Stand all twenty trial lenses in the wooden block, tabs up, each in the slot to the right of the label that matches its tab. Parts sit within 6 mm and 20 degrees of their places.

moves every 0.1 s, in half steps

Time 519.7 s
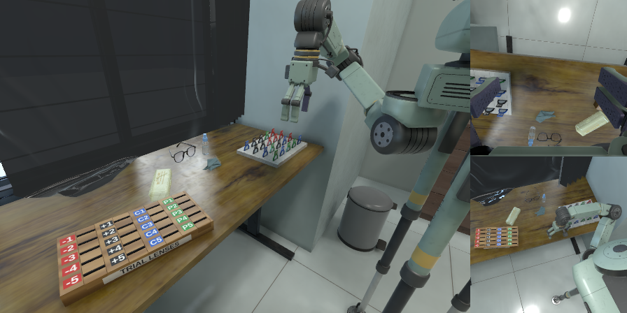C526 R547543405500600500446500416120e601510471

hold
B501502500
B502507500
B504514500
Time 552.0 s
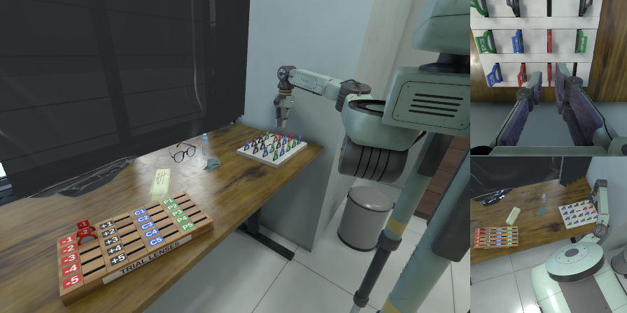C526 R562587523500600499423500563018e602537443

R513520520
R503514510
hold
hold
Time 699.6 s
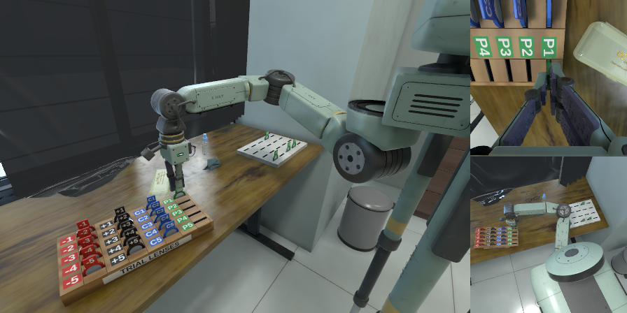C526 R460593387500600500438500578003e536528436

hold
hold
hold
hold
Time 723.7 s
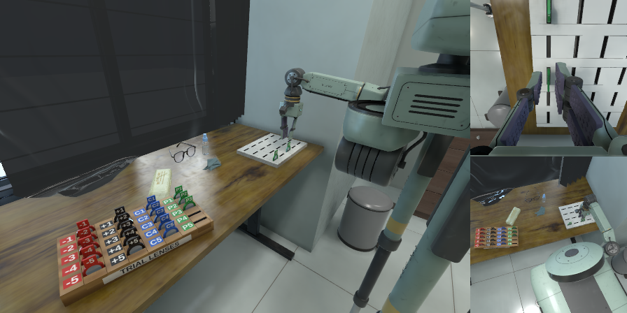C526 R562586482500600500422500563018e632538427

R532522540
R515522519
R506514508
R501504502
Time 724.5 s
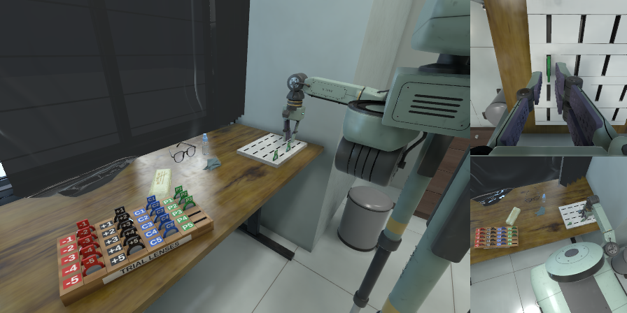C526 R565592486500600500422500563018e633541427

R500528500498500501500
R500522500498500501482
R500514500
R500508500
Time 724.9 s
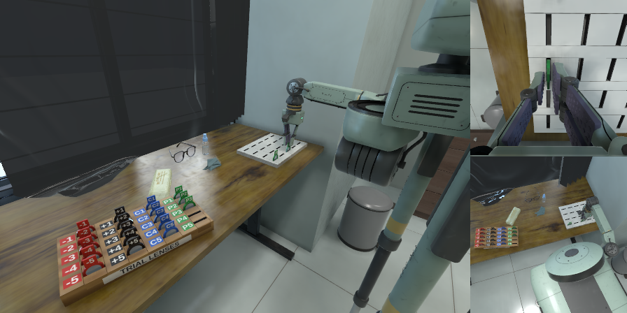C526 R565596486500600499422500563007e633543427

hold
R500502500
hold
hold
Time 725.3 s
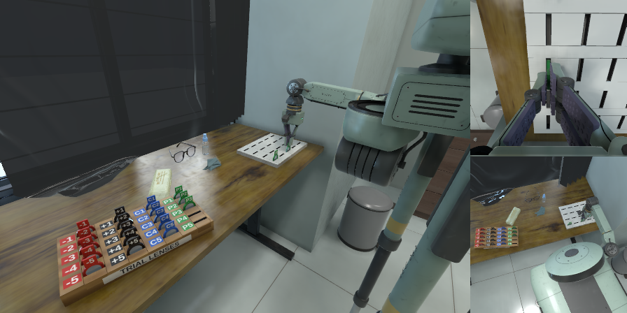C526 R565596486500600500422500563003e633543427

R500478500
R499450498
R492424489
R480412474
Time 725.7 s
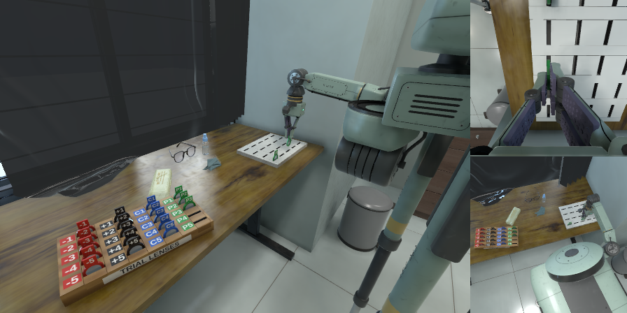C526 R564584485500600500422500563003e632538427

R462426450e491430491
R447454429499502498500e491438491
R436478416500504500500e491462496
R431492412498504501500e487482505
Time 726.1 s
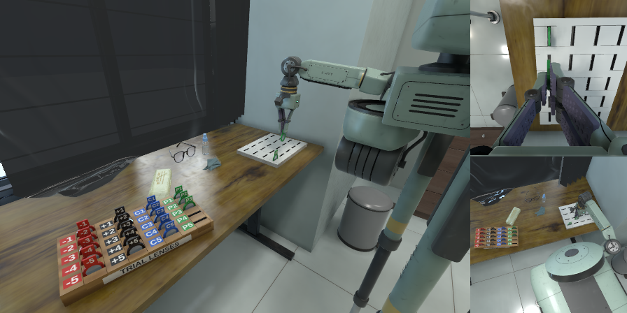C526 R552575469500600501423500564003e631527426

R432498409498504501500e482486509
R430502410498506501500e475484513
R432502414498508501500e469490519
R431500412498508501500e463496524
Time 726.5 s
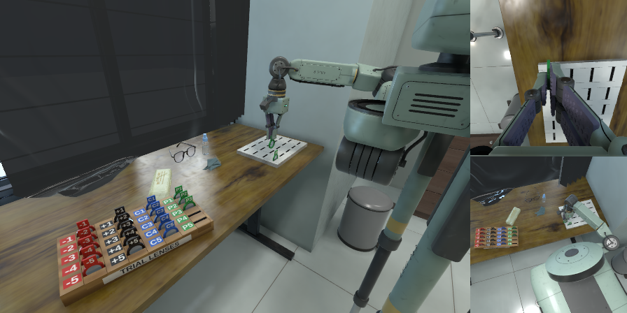C526 R537575449500600500426500568003e625523428

R432500414498508501500e457492525
R431502412498508501500
R431502412500510500500
R434500413500510500500
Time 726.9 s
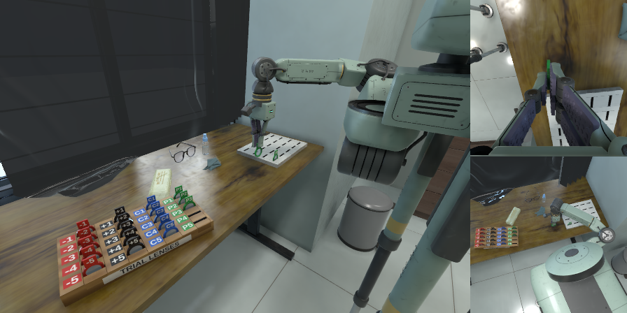C526 R522575430501600501431500573003e613519434

R434500413499508503500e428488527
R431500412499508503500e417510535
R432500414498508501500e405514534
R434500413498506501500e401502523
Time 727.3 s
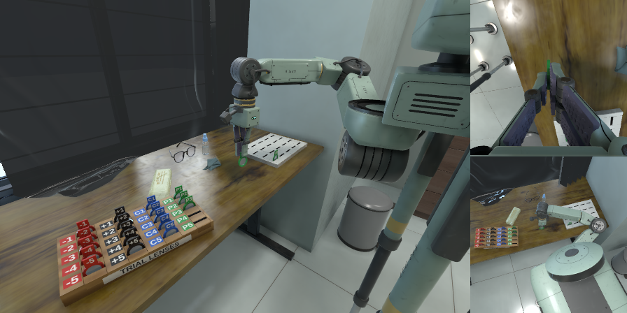C526 R507575410500600500436500577003e594518440

R434500413498506501500e392510518
R432500414e388508511
R429500413498502501500e386496499
R432500414501502502500e384508493
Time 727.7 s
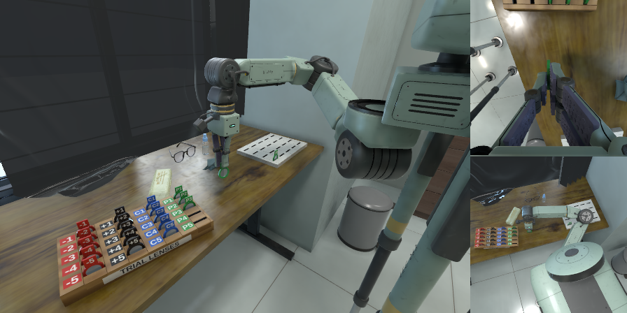C526 R492575391500600500438500578003e570518442

R434502413e382512485
R437504418
R443504426
R452508439
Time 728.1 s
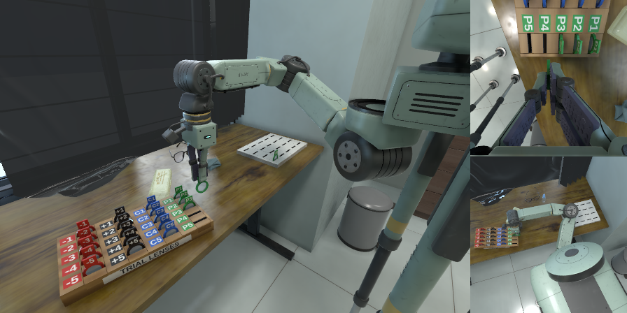C526 R478576374500600501438500578003e545518437

R467512459498500501500
R480514474
R492508489
hold
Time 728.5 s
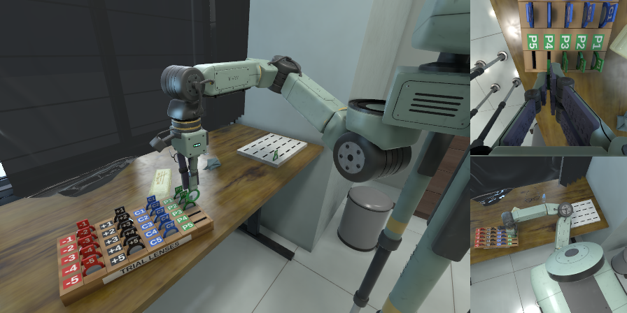C526 R475578368500600500438500579003e538518433

hold
hold
R499520503
R499540503
R500546500
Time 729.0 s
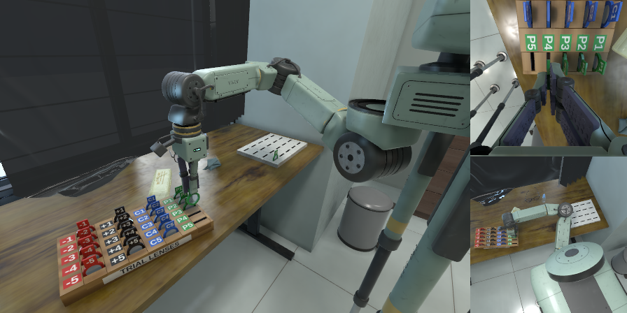C526 R474582369500600500438500579003e537520434

R500542500
R500536500
R500532500
R500524500
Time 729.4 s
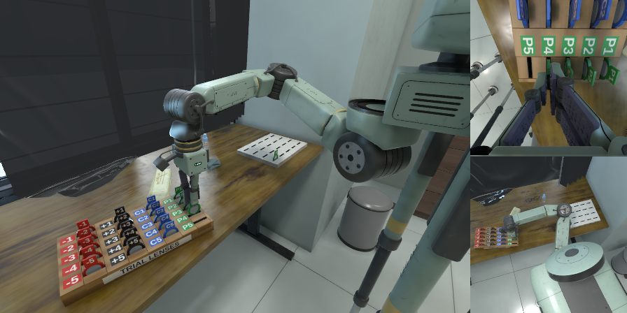C526 R474591369500600500438500578003e536523435

R500516500500500500512
R500510500
hold
hold
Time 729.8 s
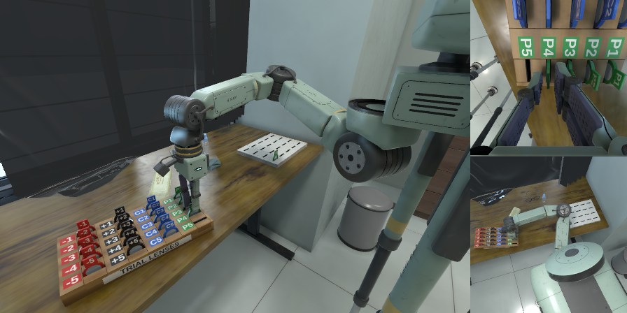C526 R474593369500600500438500578018e536524435

hold
hold
hold
hold
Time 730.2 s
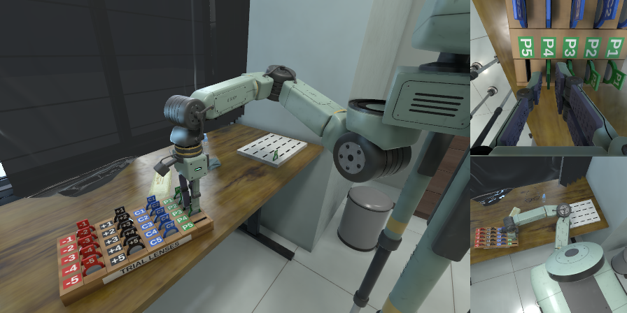C526 R474593369500600500438500578018e536524435

hold
hold
hold
hold
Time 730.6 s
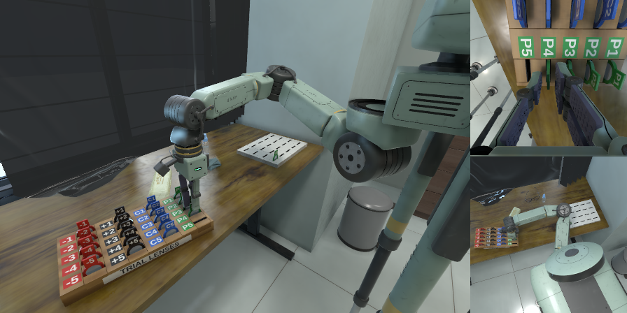C526 R474593369500600500438500578018e536524435

R505480506
R513460516
R533458541
R551470566
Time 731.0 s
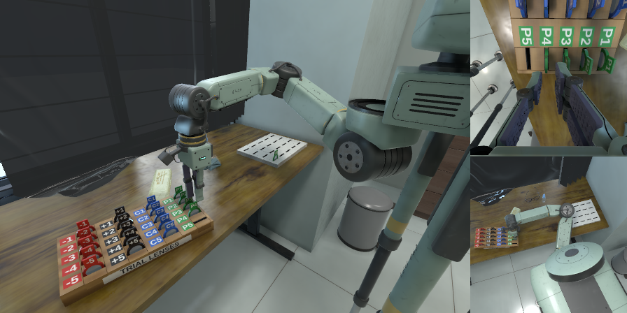C526 R478587373500600500438500578018e542522437

R561484581500498500500
R565494585500494500500
R566500587500492500500
R566500587501492497500
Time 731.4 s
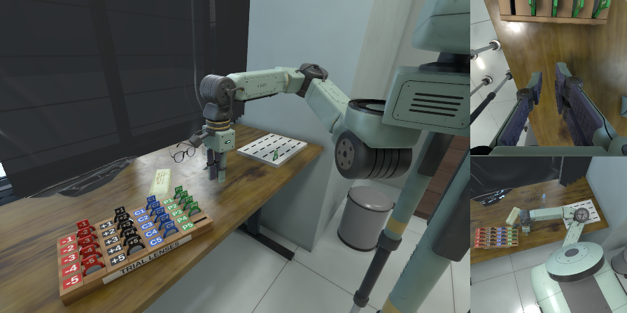C526 R492584392499600500435500576018e567524444

R565500585501492497500
R565500585500490500500
R565500585502488499500e600534497
R566500587502490499500e596534490
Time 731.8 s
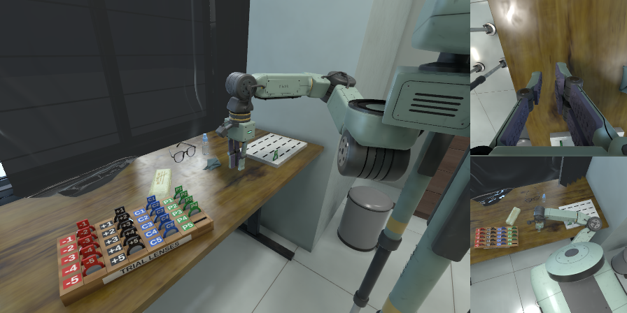C526 R507584411499600500430500571018e591530445

R565502585501490497500e591526484
R564500586501490497500
R564500588502490499500
R564500584500492500500
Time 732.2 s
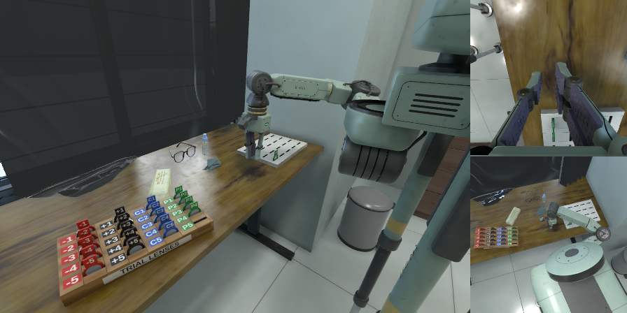C526 R521584430500600500424500565018e610536440

R565500585500494500500
R565500585502496499500e560482464
R565502585e551472464
R561504581
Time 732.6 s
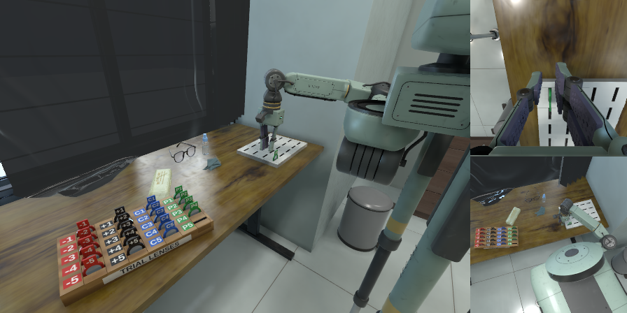C526 R536584449500600500422500563018e624536433

R555512575
R545518560
R529522539
R513522520
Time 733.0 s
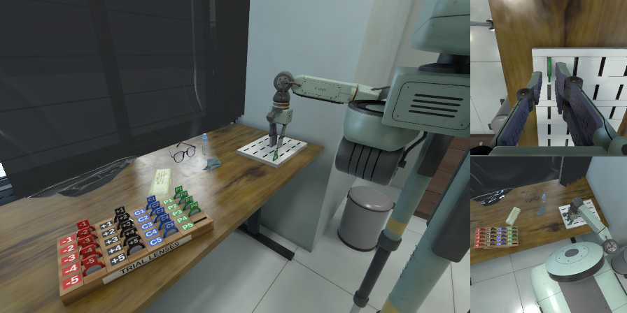C526 R546588462500600500422500563018e629539430

R504514507
hold
R499500498
hold
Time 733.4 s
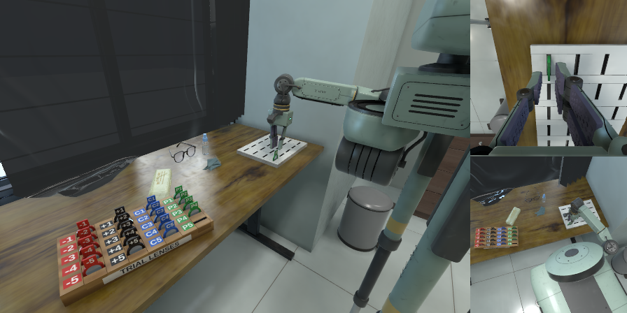C526 R546590463500600500422500563018e630540430

R500502500
R500514500500498500500
R498524501
R498526501
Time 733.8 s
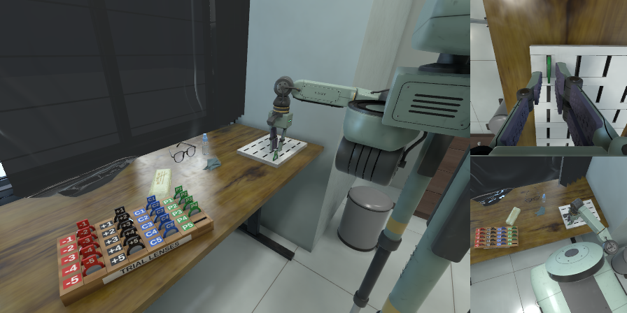C526 R546593463500600500422500562018e630541430

R500522500500500500482
R502514499
R500508500
R500504500
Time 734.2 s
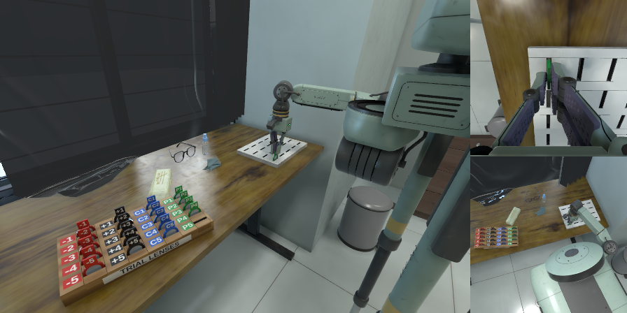C526 R546596463500600500422500562003e630543430

hold
hold
R500478500
R499452498
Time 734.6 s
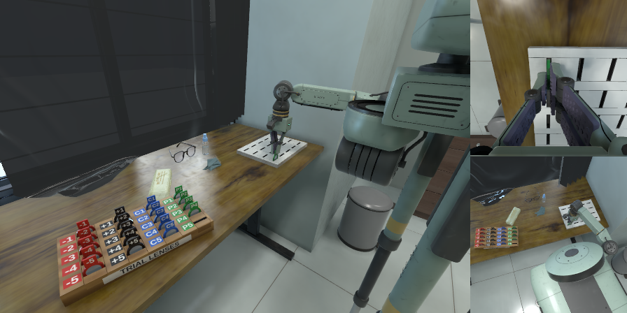C526 R546596463500600500422500562003e630542430

R493426488
R484414474
R468426451499502498500
R451452429
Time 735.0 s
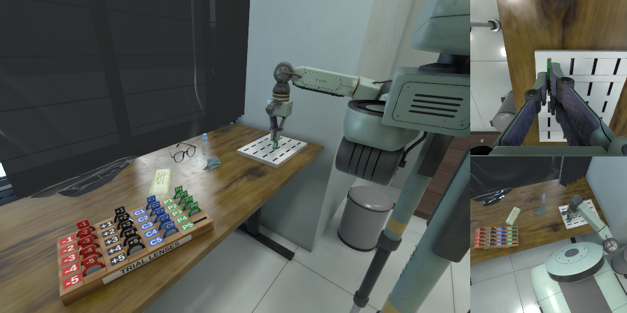C526 R542578457500600500422500563003e627533430

R443476417500504500500
R442492411498506501500
R440498407498508501500
R438502408498510501500
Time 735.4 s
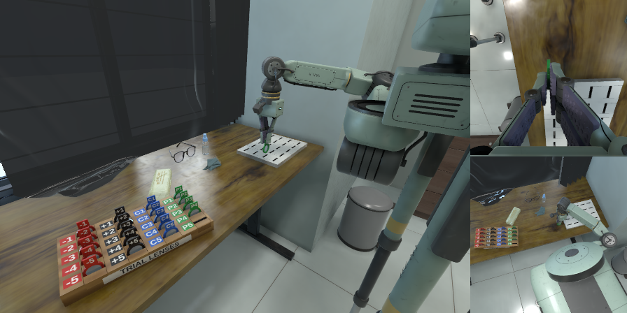C526 R530575438500600501425500566003e619527434

R439502410498510501500
R439500410498510501500
R438500408498510501500
R439502410498510501500
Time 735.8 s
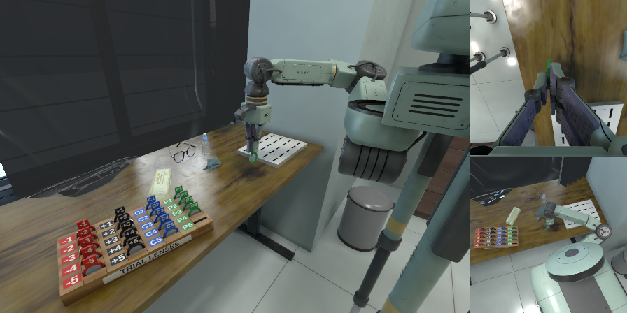C526 R516575418501600501430500572003e604520438

R441502409498510501500e407496524
R439500410499510503500e400500521
R439500410499508503500e393504516
R439500410498508501500e387506509
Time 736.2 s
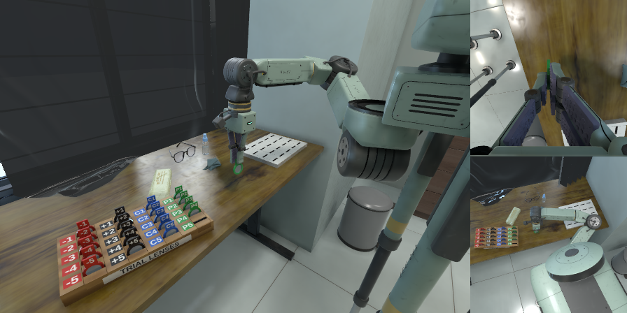C526 R503575398500600500436500577003e581518442

R440500412498506501500e387494496
R439500410e381500488
R442502411501502502500e381512484
R441504414
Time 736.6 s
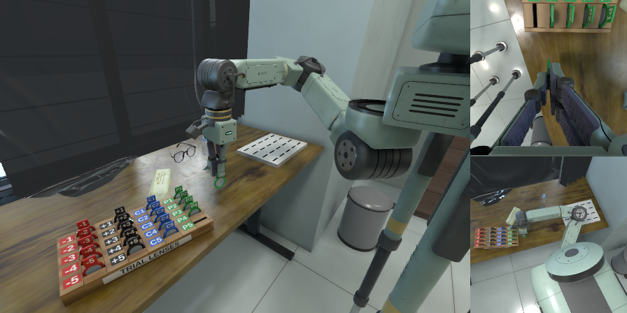C526 R490575378500600500438500579003e555519440

R448506423
R458508436
R471510459e446520483
R482512475498500501500e462538497
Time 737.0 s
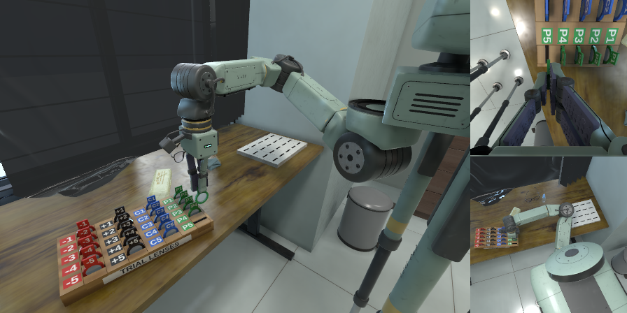C526 R481576365500600501438499579003e538519434

R493510490e482526500
Re494510501
hold
hold
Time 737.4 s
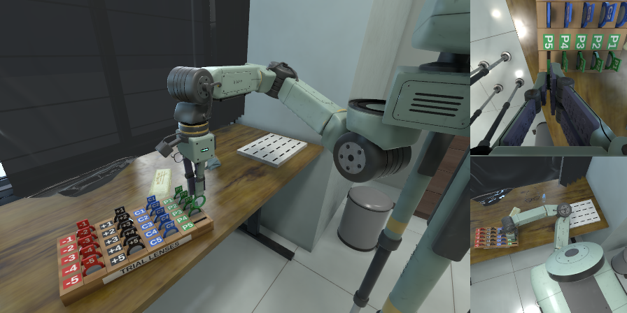C526 R480578362500600500438500579003e535522434

R500520500
R500540500
R500546500
R500544500
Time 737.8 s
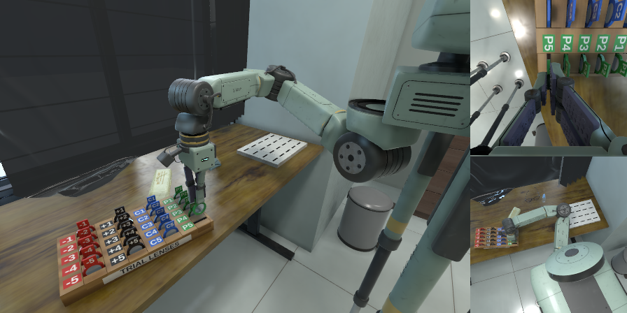C526 R480585362500600500438500579003e534525434

R500538500
R500532500
R500524500
R500516500500500500512
